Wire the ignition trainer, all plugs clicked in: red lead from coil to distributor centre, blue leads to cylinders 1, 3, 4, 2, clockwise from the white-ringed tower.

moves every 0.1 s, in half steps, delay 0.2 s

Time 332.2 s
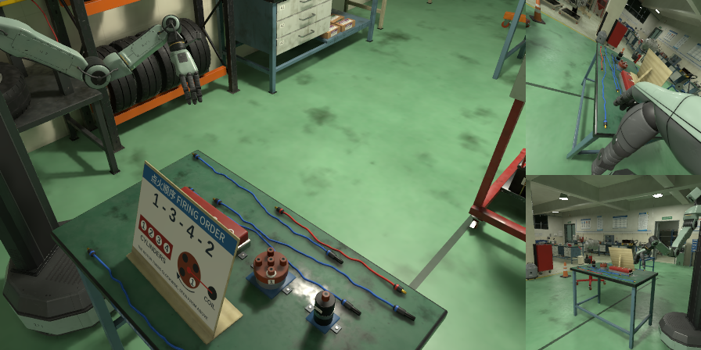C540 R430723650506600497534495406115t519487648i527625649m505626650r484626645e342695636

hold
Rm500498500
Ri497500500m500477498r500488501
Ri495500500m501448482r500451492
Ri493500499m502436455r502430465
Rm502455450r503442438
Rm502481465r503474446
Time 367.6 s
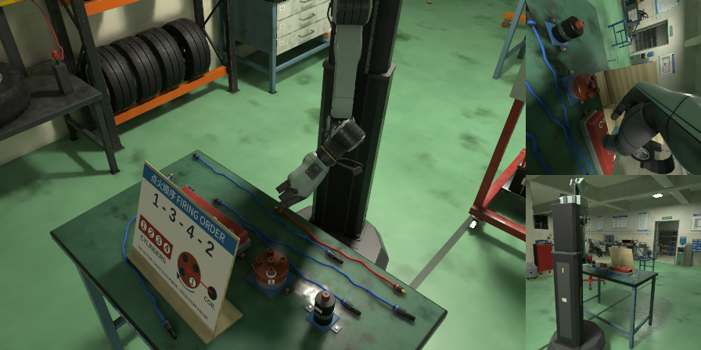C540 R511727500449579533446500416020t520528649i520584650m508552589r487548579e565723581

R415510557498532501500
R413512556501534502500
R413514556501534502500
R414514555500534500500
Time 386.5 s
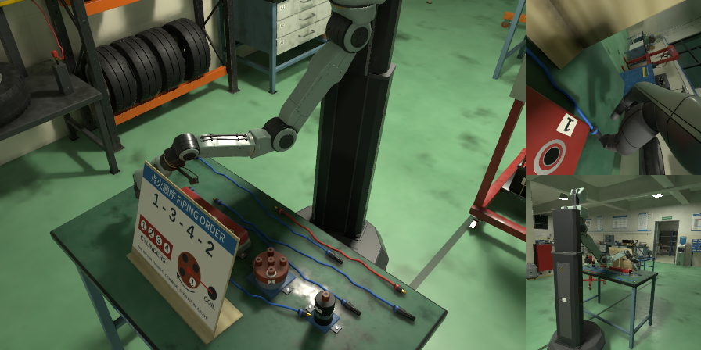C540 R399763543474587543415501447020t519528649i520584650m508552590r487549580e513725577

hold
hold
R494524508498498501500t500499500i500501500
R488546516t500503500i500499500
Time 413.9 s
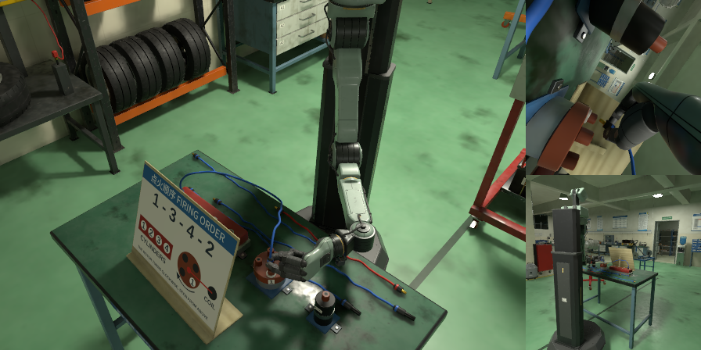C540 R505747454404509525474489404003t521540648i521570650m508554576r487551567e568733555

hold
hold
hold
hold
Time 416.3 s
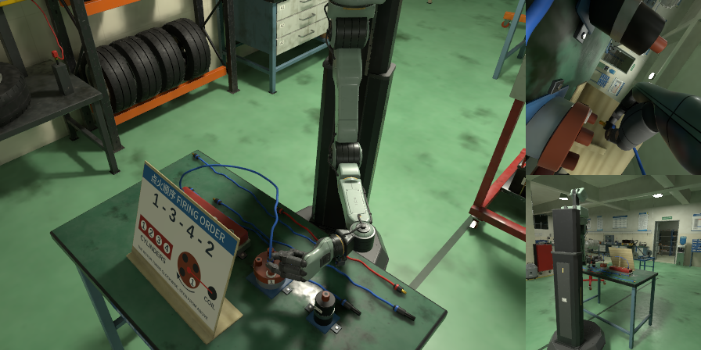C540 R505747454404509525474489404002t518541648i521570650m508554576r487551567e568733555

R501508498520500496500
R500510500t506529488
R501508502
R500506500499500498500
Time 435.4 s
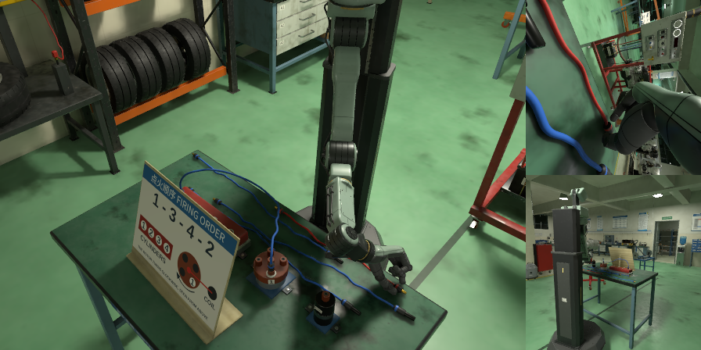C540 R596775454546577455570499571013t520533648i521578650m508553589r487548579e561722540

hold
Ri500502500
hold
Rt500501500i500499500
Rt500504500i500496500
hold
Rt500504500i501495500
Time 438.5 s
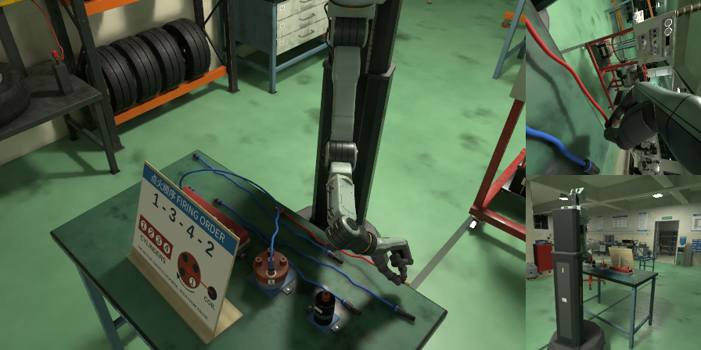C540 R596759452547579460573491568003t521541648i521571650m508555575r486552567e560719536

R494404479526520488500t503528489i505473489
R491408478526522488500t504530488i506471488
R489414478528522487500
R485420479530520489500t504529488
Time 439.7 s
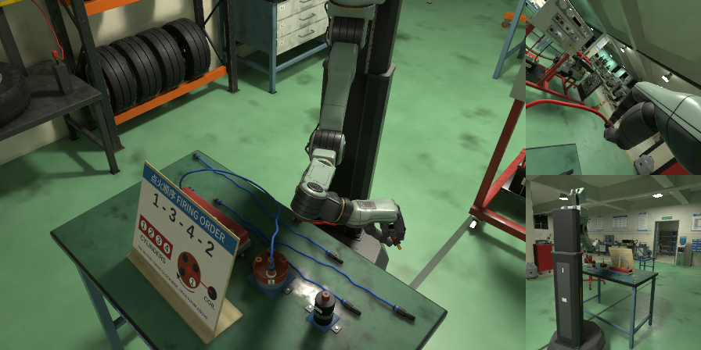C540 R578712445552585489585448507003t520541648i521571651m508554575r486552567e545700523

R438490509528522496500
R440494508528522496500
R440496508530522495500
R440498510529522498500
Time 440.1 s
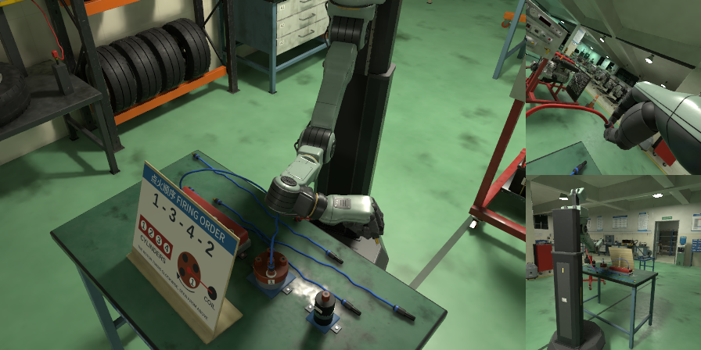C540 R564709446555584499582446480003t520541648i521571651m508554575r486552567e537699525

R440500510529522498500
R442502509529522498500
R442502509529522498500
R442504509529522498500
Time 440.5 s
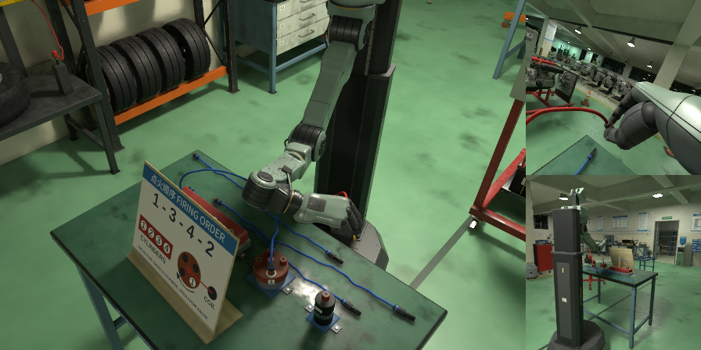C540 R551709449557581508575452455003t520541648i521571651m508554575r486552567e530699528

R442506507529522499500
R441506505529522499500
R444506502525526499500t502515495i503485494m500500501
R448512501522530497500t502514496i502486495
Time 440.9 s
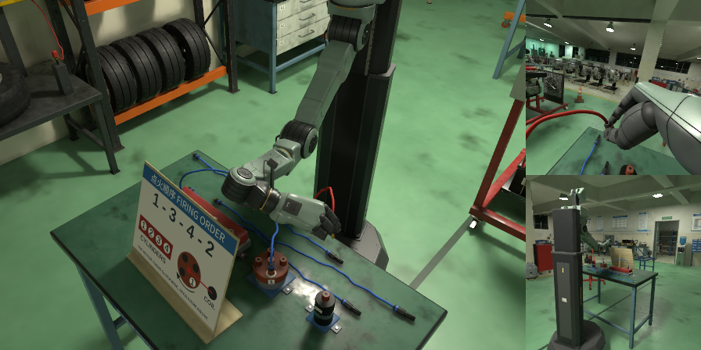C540 R538710451561578516565463433003t520541648i521571651m508554575r486552567e524697530

R451516496520530498500
R455520489520530498500t502515495i502485495
R470526476520530496500t503519494i503482494
R488534466518530497500t503522492i503479492
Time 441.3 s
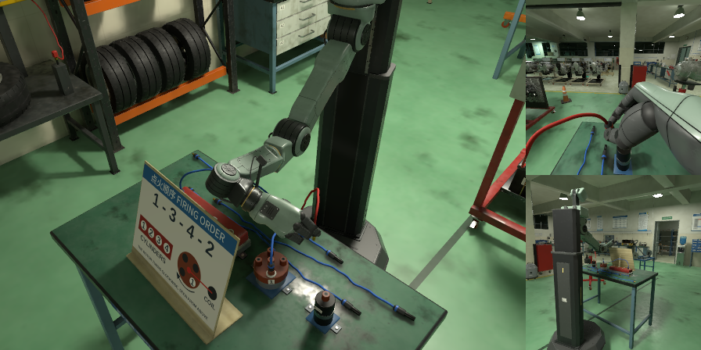C540 R527713449566574514546475415003t520540648i521571650m508554576r486552567e519698534

R509534460518532497500t504524491i504476491
R523532459518532497500t504527489i505474489
R531534459518532497500t505529488i506471487
R531536459518532497500i505471487
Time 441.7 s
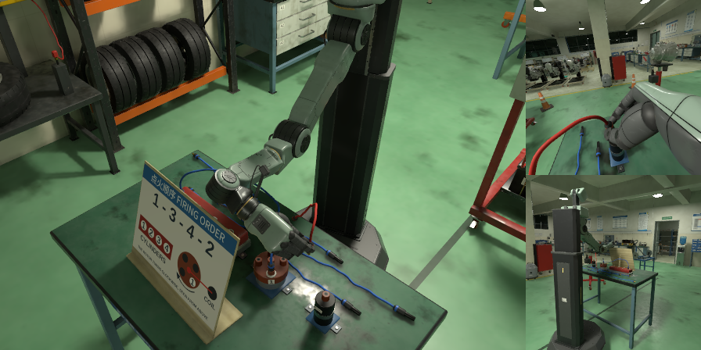C540 R528720441572569509524487404002t519541648i522571650m508554576r486552567e522702535

R530538462517530495500
R529540464515528495500
R526542469513524496500
R520544477510520497500
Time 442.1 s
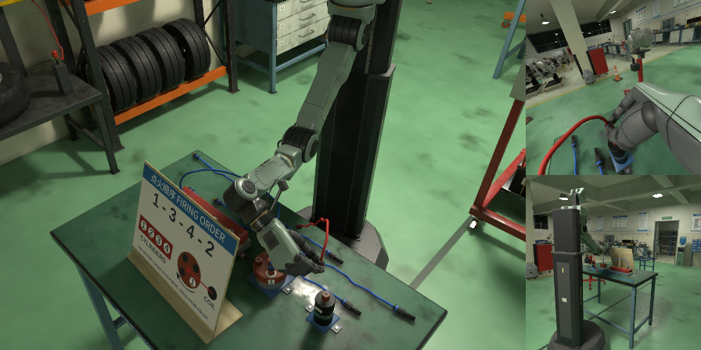C540 R534728432575566502502501400001t519542648i521571650m508554576r486552567e529707536

R512546486506512498500
R506540494
R502524499500502500500
hold
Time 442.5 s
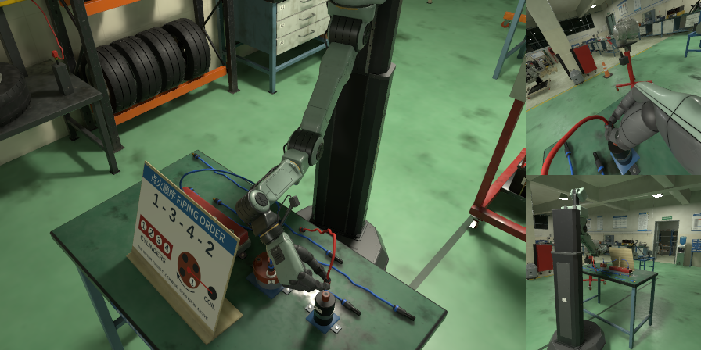C540 R537738429577564498492506400001t519542648i521571650m508554576r486552567e532710536

R500500500t506526490i505474489
Rt505519494i503481493m500500499
R500500500t504513496i501487495
Rt504513496i500486495
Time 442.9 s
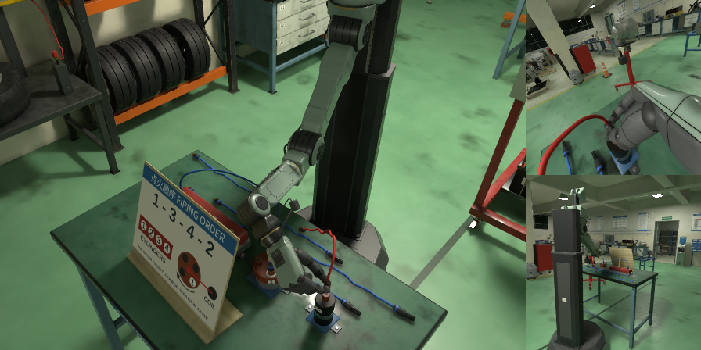C540 R537739429577564498492506400002t519542648i523571650m508554576r486552567e532710537

Ri502487496
hold
hold
hold
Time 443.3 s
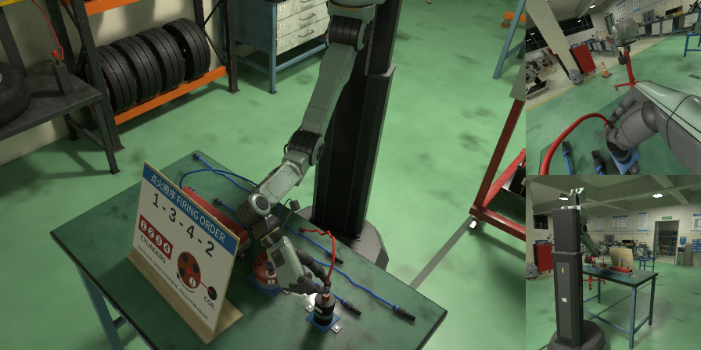C540 R537739429577564497492506400002t521541648i521572650m508554575r486552567e532710537

hold
hold
hold
hold
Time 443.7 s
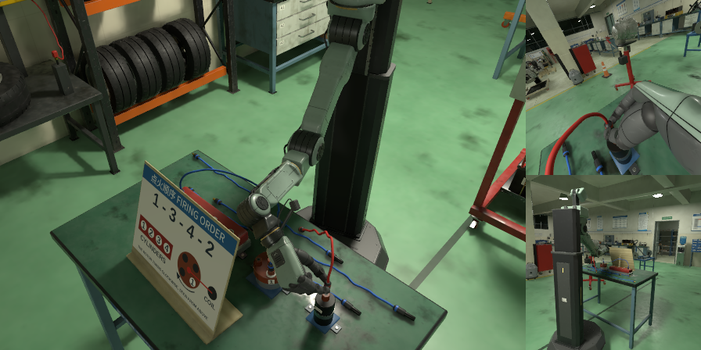C540 R537739429577564497492506400002t521541648i521572650m508554575r486552567e532710537

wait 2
R498504501498500499500
R499510502493500498500
R499512502493500496500
R499508502
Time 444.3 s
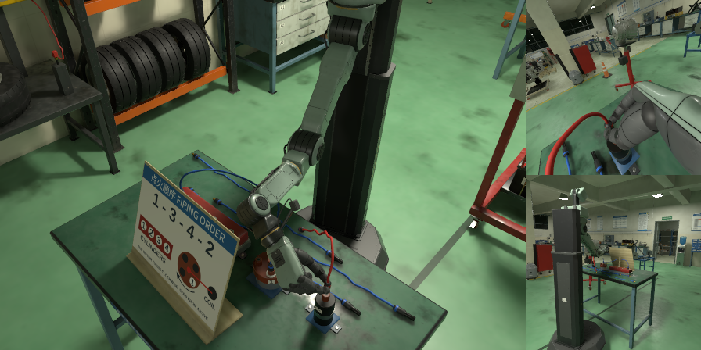C540 R537740429577564497492504400002t521541648i521572650m508554575r486552567e532711537

R500508500t502515496i502484495m500500501
R502508499t502513496i502486495
R502506499
R500506500
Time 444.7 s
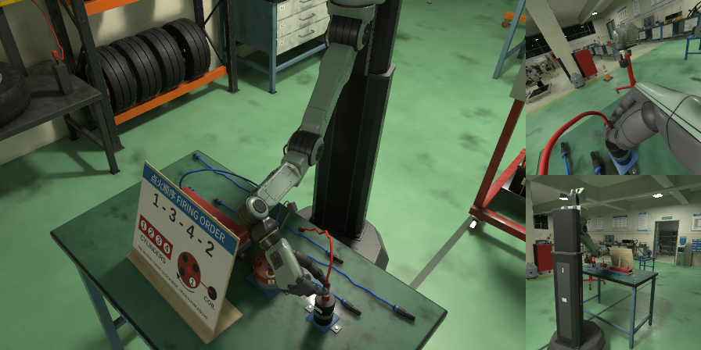C540 R537742429578563495492502400002t521541648i521572650m508554575r486552567e532712538

R500508500i502486496
R500508500
R501510502
R501512502t502517494i503483494
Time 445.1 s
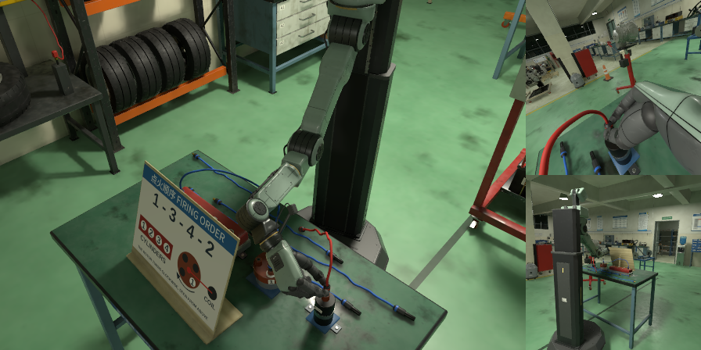C540 R537743429578562495492502400003t521541648i521571650m508554576r486552567e532711538

R500514500t502520493i503480493
Rt502522492i504478491
Rt502525491i504475490
Rt502528489i505472488
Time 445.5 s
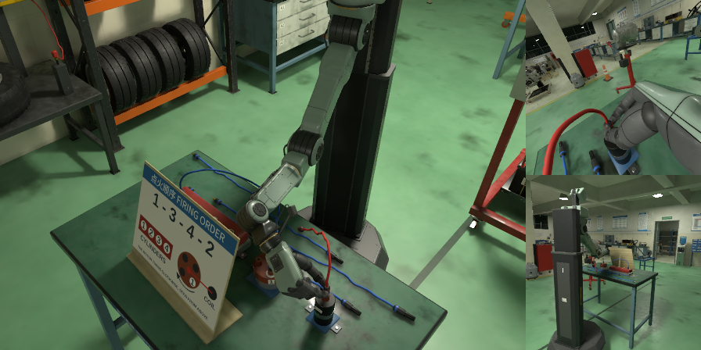C540 R537744429578562495492501400002t521541648i521571650m508554576r486552567e532711538

Rt503529488i506471488
hold
hold
R501506502
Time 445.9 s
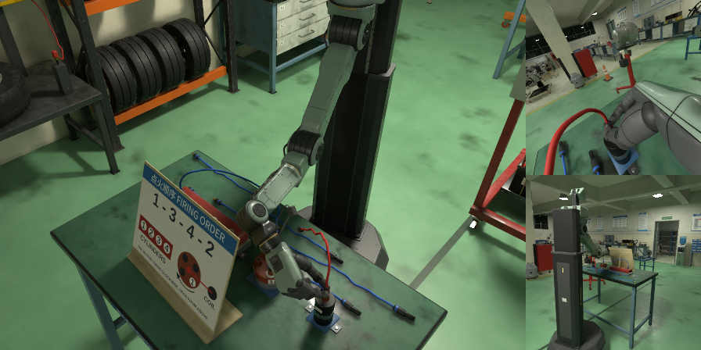C540 R536744429578562495492501400002t521542648i521571650m508554576r486552567e532711538

hold
R500504500
R500502500t502527489i505472488
R500500500t501513496i503486496
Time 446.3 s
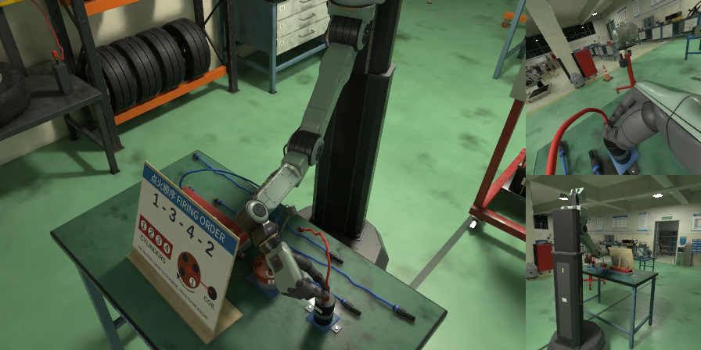C540 R536744429578562495492501400001t521542648i521571650m508554576r486552567e532711538

Rt501500500i499500500
Rt500499500i498500500
Ri499500500
Rt500500499i500501499
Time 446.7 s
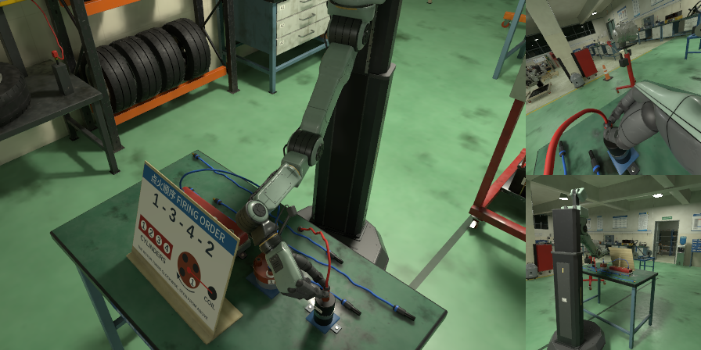C540 R536744429578563495492502400004t521540649i521572651m508554576r486552567e532711538

Rt500499499
Rt500496500i499505499m500500501r500499501
Rt499495501m500498504r500498506
Rt499497501i499503500m500499504
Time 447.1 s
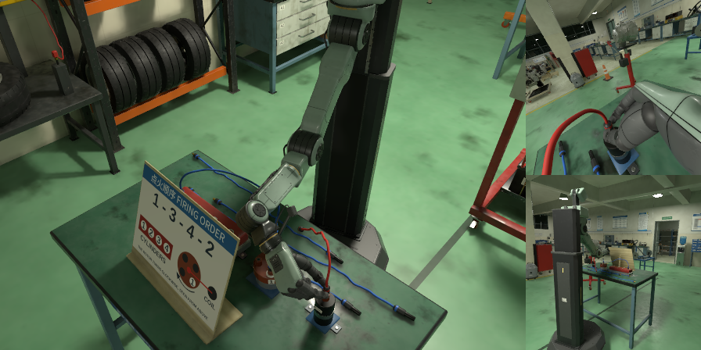C540 R536744429578563495492502400006t521538648i521574650m508554576r486552567e532711538

Rt499499500m500499508r501499506
R502498499500500508500t499501500m500501506r501499506
R506494498501500523500i500499500m500500504r500499506
R508492500501500531500m499500503r500499504
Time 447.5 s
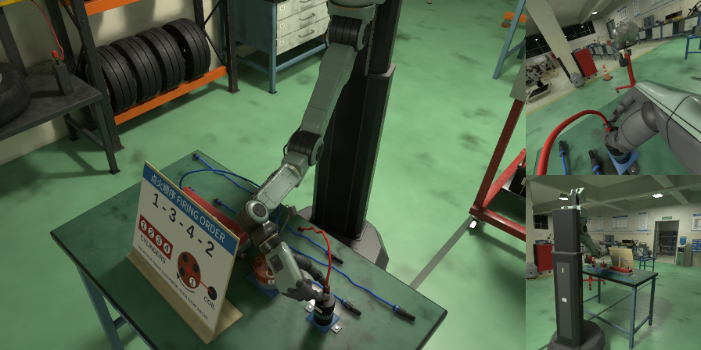C540 R536744429577563495492502400011t520535649i520578650m508552583r486550574e532712538

R509492501502500533500m499500503r500499502
R508492500502500533500
R508494498504500532500m500500503
R510494499504498532500
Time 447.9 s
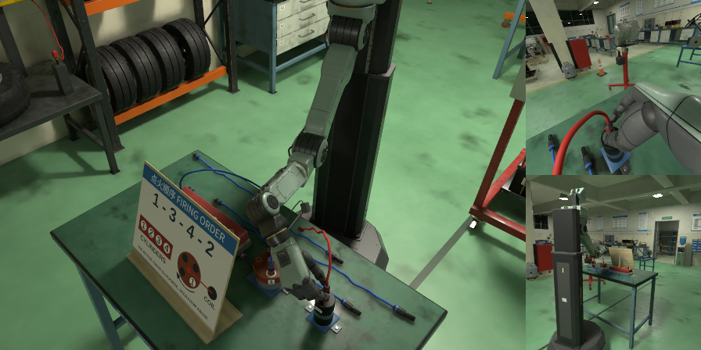C540 R537743429561579495491501400010t520535649i521577650m508553587r487548579e538715539

R510494499502498533500
R510494499502500533500
R508496500504500532500
R508498500504500532500t500501500
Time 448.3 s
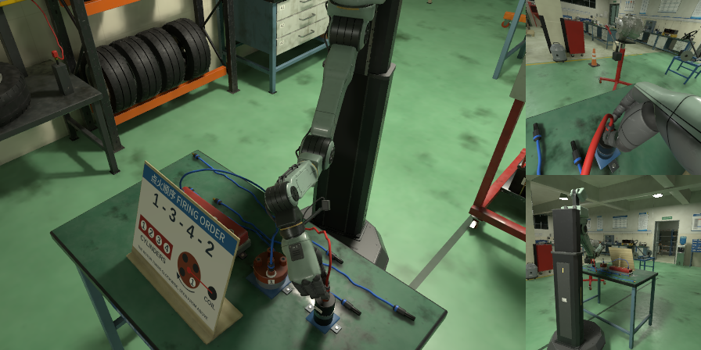C540 R538743428539592497492500400010t520535649i521577650m508552589r487548579e544717538

R508498500502498533500t500505499i500495499m500500499r500500499
R506498498501498525500t500502500i500499500m500500501r500500501
Rt500503499i500498499m500501500r500501500
R500500500t501509498i501493498m500500497r500501498
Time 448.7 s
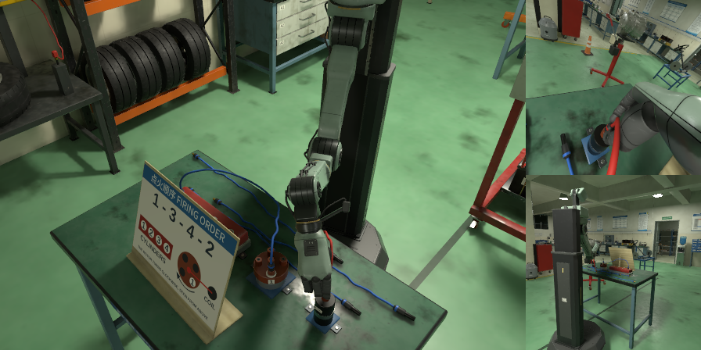C540 R539742428516599498492500400007t520537649i521575650m508552589r487548579e549718537

Rt501514496i502488496r500500496
Rt502520494i503483495m500500496r500500496
Rt503528489i505475490m500500496r500500497
Rm500500496r500500497
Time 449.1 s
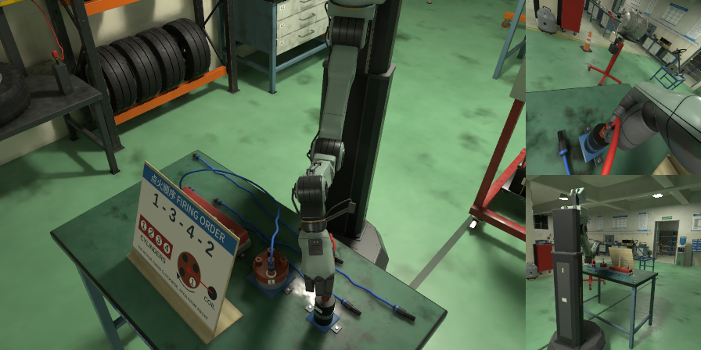C540 R539742428514599499492500400003t520540648i521572649m508553587r487549577e550718537

R500502500t503528489i502475489m500500496r500500497
R502508499m500500496r500501497
R501512498m500500496r500501497
R498518499
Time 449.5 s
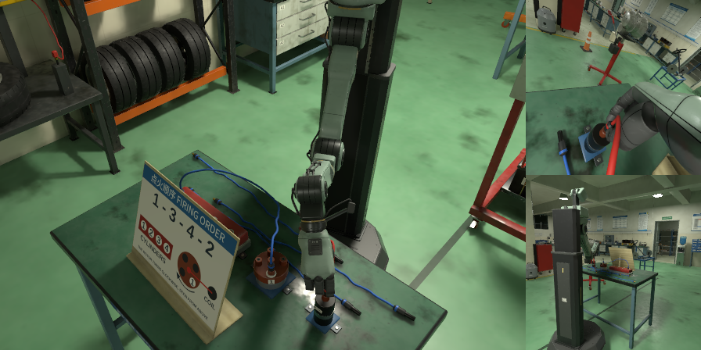C540 R539742428514599498492500400001t515542647i522571649m508553581r487549573e550718537

R498524499i505475490m500501497r500501497
R499528498
R502532499
R504528499m500500499r500501499
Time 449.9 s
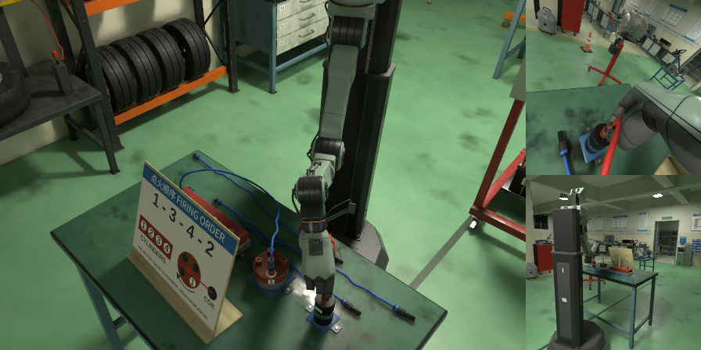C540 R539744429514599498492499400000t516543647i530569649m508553577r487551569e550718537

R505530496t510525491i491482491
R505532496
R501532496
R494534495t515524492i499478490
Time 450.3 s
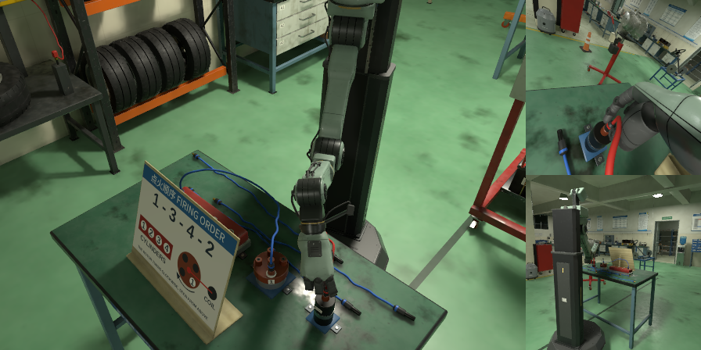C540 R539745429514599498492499400000t509546645i530566648m508554576r486552568e550719538

hold
hold
R491534499
hold
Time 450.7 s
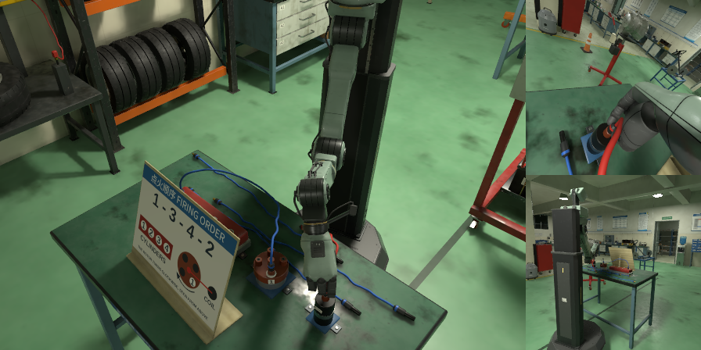C540 R540745428514599497493498400000t505544645i525566648m508554576r486552568e550719538

R491528499
R494520500
R498512499
R498502499
R498494501
